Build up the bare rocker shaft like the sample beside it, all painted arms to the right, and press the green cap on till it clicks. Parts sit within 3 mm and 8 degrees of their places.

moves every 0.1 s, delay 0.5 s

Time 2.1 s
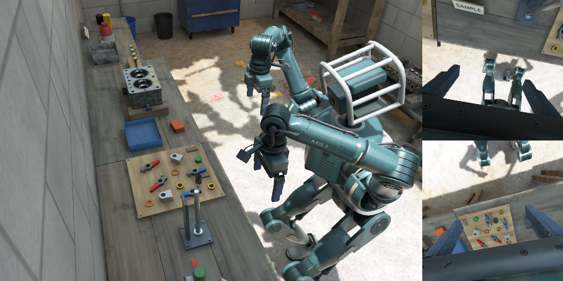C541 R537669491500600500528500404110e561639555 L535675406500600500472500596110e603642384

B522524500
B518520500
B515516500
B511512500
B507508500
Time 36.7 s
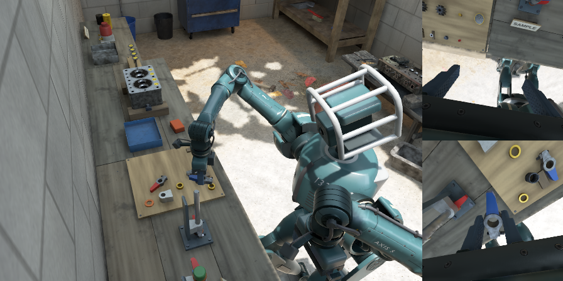C541 R492721457500600500516500599031e521662528 L553675347500600500472500596110e618656331

R500478468500527500500
R498480468500525501500
R497483471500522501500
R498489480499515500500
R499496491499507500500
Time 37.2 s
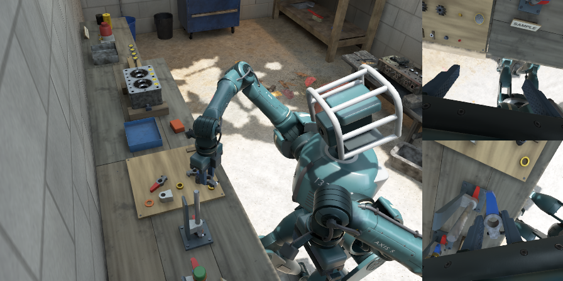C541 R497705441500600500567499574031e526650510 L553675347500600500472500596110e618656331

hold
hold
hold
R489500500
R480501500
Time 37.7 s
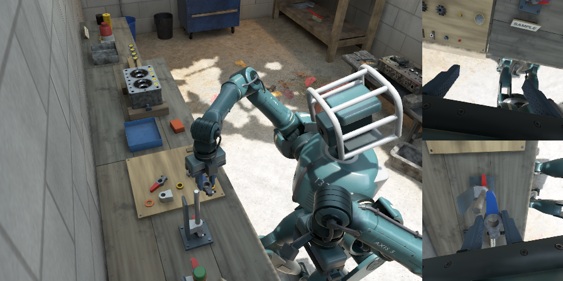C541 R496698428500600500588500548031e528647496 L553675347500600500472500596110e618656331

R480504499
R487505500
R493507500
R498509500
R500512500
R500512500
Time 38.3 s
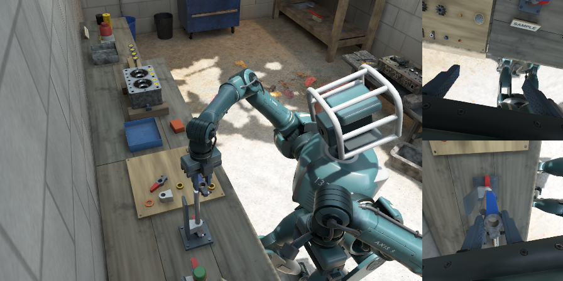C541 R491698428500600500588500548031e526650494 L553675347499600500472500596110e618656331

R500507500
hold
hold
R500509500504500502504
R500517500508500504500e504498486
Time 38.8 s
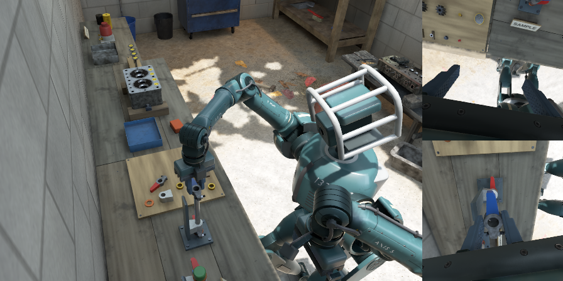C541 R488703428500600500588500548031e524651494 L553675347499600500472500596110e618656331

R500517501512500507500
R499510501514500508500
R499508501515500509500
R499508501516500509500
R499508501516500509500
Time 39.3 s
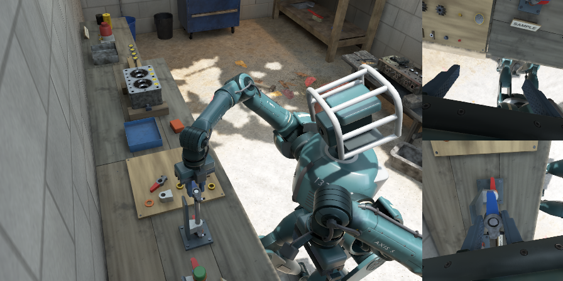C541 R488707428498600504588500548031e525651492 L553675347499600500472500596110e618656331

R499508501515500508500e505506475
R499508501515500508500e501510478
R499508501515500509500e502511477
R499508501515500509500e503512477
R499510501515500508500e500514479
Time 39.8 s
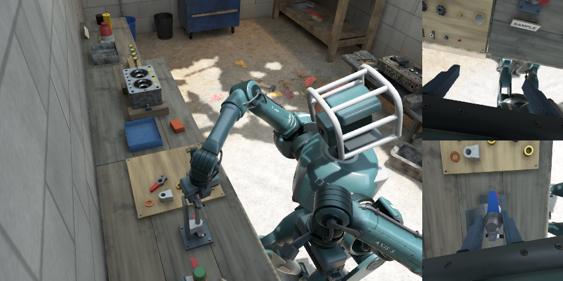C541 R488713428483594531588500548031e530651478 L553675347499600500472500596110e618656331

R499522501511500506500e494518483
R499535501507500504500e487523490
R499544501e486525493
R499544501e485525496
R499534501e485522499
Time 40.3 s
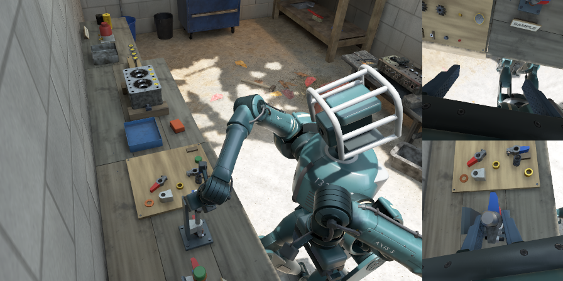C541 R488717429470578555588500548031e530657465 L553675347499600500472500596110e618656331

R499522501e490514501
R500510501e496506500
R499503501e499502500
R500502500500499500500e499501500
hold
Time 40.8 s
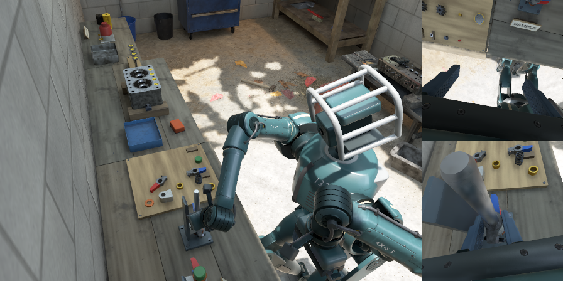C541 R488736429466571562588500548031e523670462 L553675347499600500472500596110e618656331

hold
R500502500499496499500
R500502500499492499500
R500502500499493499500
hold
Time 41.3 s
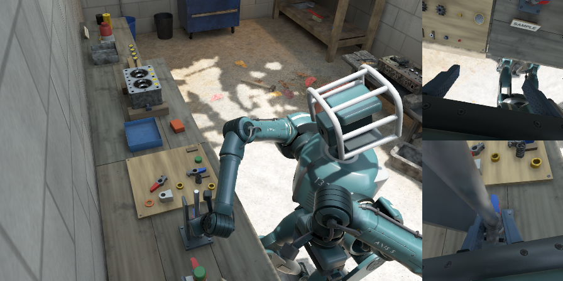C541 R488740429465570562588500548031e522671462 L553675347499600500472500596110e618656331

hold
R500502500500500499510
R500502500500500499507
hold
hold
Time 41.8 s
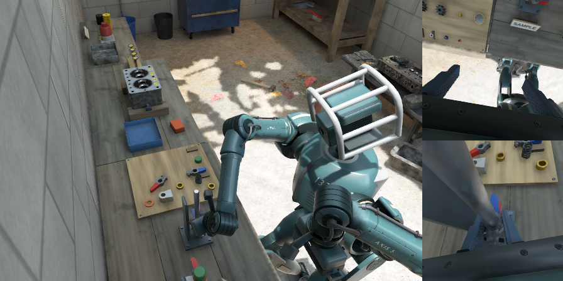C541 R488740429461570559583500555031e522669463 L553675347499600500472500596110e618656331

R501499499
R505492493
R510484487500499500500
R515479485500496500500
R517479488500493500511
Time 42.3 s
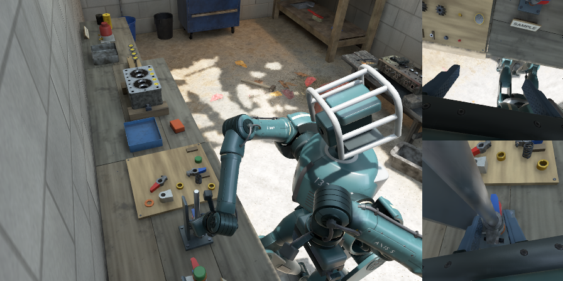C541 R488740429461570559583500555038e522670463 L553675347499600500472500596110e618656331

R516486499500489500500
R514496509500485500500
R511501513500484500500
R509502513500486500500
R507503518500486500500
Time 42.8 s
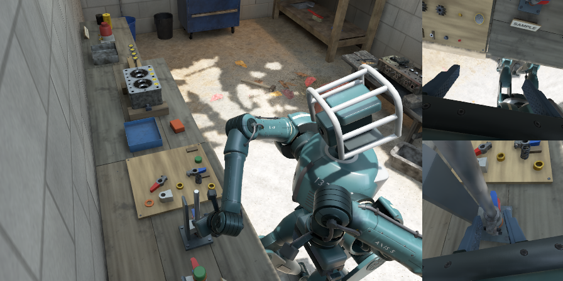C541 R492733424459571557581500559038e526665461 L553675347500600500472500596110e618656331

R504505524500484499500
R495507534500485499500
R486508541500488500500
R478508544500493500500
R473508543500497499500e493499543
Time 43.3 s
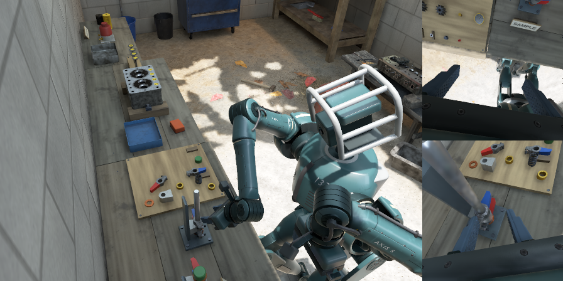C541 R499732428445570545563500578049e527656472 L553675347499600500472500596110e618656331

R470508541500499499500e489508545
R469507541e482522552
R469508541500500500500e481532556
R468508541e485537556
R469510540e491540554
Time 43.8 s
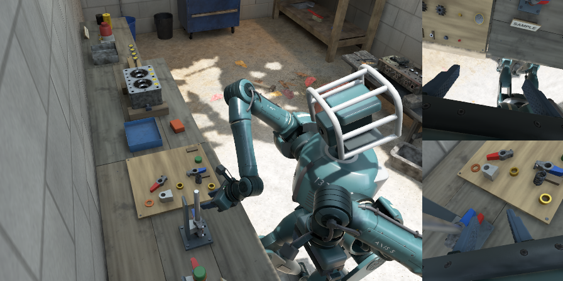C541 R494735446436570532545500589049e523653490 L553675347499600500472500596110e618656331

R471513538e497537546
R479520528e497534532
R487524516e495528516
R494517507
hold
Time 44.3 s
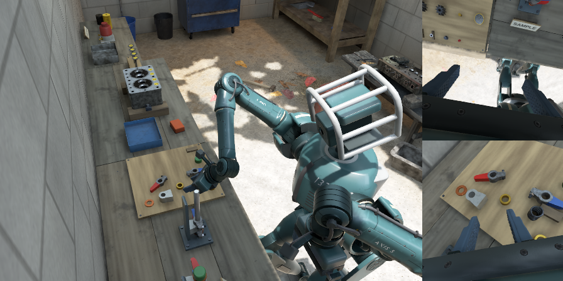C541 R475740471437571531544500590049e515670524 L553675347499600500472500596110e618656331

hold
R501500499
R500502500500500500493
R500506500
R500511500
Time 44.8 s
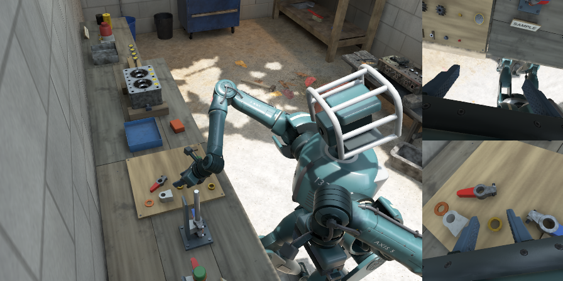C541 R467749482437571531544500590049e514681534 L553675347499600500472500596110e618656331

R500514499
R499514499
R500509500
hold
hold
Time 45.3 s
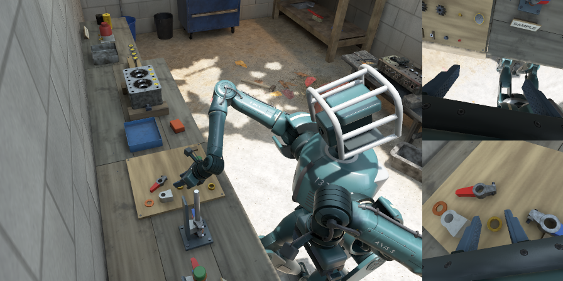C541 R467751482437571531544500590042e513682533 L553675347499600500472500596110e618656331

R500499500500500500474
hold
hold
hold
hold
hold
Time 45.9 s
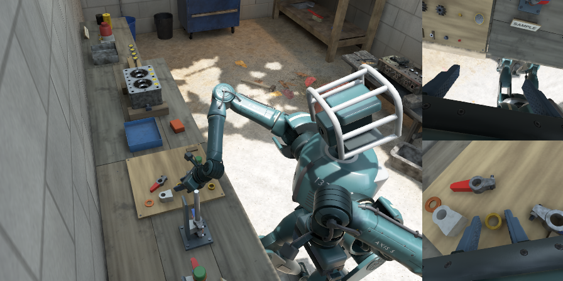C541 R467755482437571531544500590042e512684532 L553675347499600500472500596110e618656331

hold
hold
R500498500
R500486500
R501471498500499500500e507485505
R506461489500495500500e509479503
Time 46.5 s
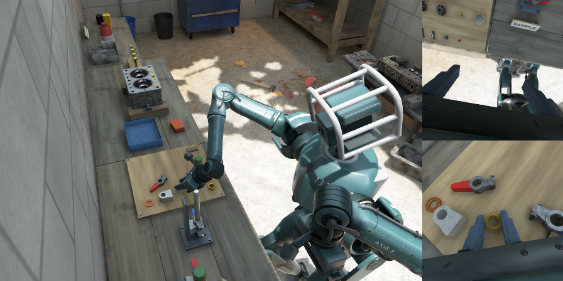C541 R467755482437571531544500590028e512684532 L553675347499600500472500596110e618656331

R512458478500490500500e508479499
R516461470500487500500e507480496
R518465467500485500500e506481493
R519467465500484500500e505482491
R519467464500483500500e505482490
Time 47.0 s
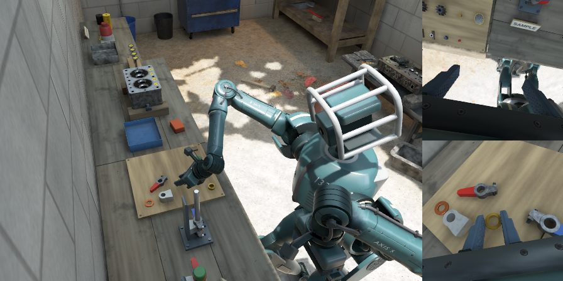C541 R468744480436571529541500591027e515679534 L553675347499600500472500596110e618656331

R519467464500484500500
R519467464500484500500
R519467464500484500500
R519467464499484500500
R520467464499483500500e507485489
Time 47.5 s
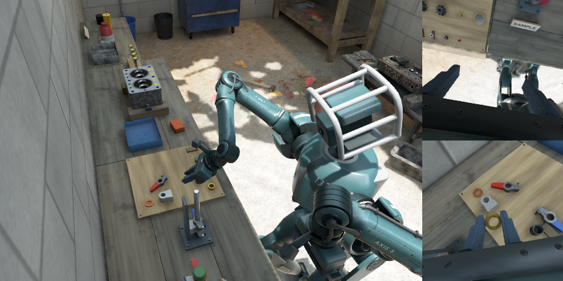C541 R477726464430571513518500598027e517670531 L553675347500600500472500596110e618656331

R519468466500484500500
R517472470500486500500
R513478475500489500500
R507487486500493500500
hold
